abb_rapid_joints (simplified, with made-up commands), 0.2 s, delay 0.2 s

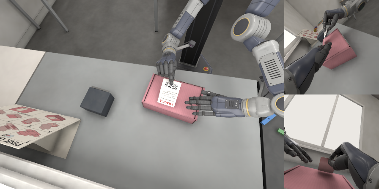R joints 91 -44 -56 79 96 -55 -127, 536 -9 152, 83 40 -38, 47 -13 87, 0, tips 15 42 123, 17 52 125, 6 45 63, -10 43 56, -22 41 51. L joints -2 45 35 50 22 -101 -103, 563 175 86, 5 -17 -98, -13 98 -18, 28, tips 56 -104 74, 26 -141 101, 4 -153 102, -18 -145 97, -39 -123 85. Torso joints 658. Base. Camera 806 43 682, -30 -25 -92, -41 91 -11
T_ROB_R: MoveAbsJ [91.5,-44.5,-55.8,79.0,96.0,-54.9,-126.9], v10, fine, tool0;
T_ROB_R: g_MoveTo 0.0;
T_ROB_R: Set_thumb [15.0,41.8,123.5];
T_ROB_R: Set_index [16.6,52.2,124.9];
T_ROB_R: Set_middle [6.5,44.6,62.9];
T_ROB_R: Set_ring [-10.0,42.8,55.7];
T_ROB_R: Set_little [-21.8,41.4,51.2];
T_ROB_L: MoveAbsJ [-1.9,45.3,35.2,50.1,21.9,-100.8,-102.6], v10, fine, tool0;
T_ROB_L: g_MoveTo 28.2;
T_ROB_L: Set_thumb [55.7,-103.8,74.1];
T_ROB_L: Set_index [26.4,-140.6,100.6];
T_ROB_L: Set_middle [4.1,-153.3,101.5];
T_ROB_L: Set_ring [-17.8,-145.0,97.3];
T_ROB_L: Set_little [-39.4,-122.5,85.2];
Set_torso [657.8];
Set_base [0.0,0.0,0.0];

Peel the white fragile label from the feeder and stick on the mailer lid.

T_ROB_R: MoveAbsJ [88.6,-44.5,-52.6,80.2,93.4,-51.7,-124.3], v100, fine, tool0;
T_ROB_R: g_MoveTo 0.4;
T_ROB_R: Set_thumb [18.0,50.8,120.5];
T_ROB_R: Set_index [18.2,41.7,120.2];
T_ROB_R: Set_middle [6.5,44.6,62.7];
T_ROB_R: Set_ring [-10.1,43.0,55.3];
T_ROB_R: Set_little [-21.1,40.5,52.0];
T_ROB_L: MoveAbsJ [-3.5,44.6,35.3,50.5,22.4,-99.6,-101.8], v40, fine, tool0;
T_ROB_L: g_MoveTo 27.8;
T_ROB_L: Set_thumb [55.7,-103.8,74.0];
T_ROB_L: Set_index [26.3,-143.0,97.4];
T_ROB_L: Set_middle [4.0,-153.3,101.5];
T_ROB_L: Set_little [-39.5,-122.1,85.7];
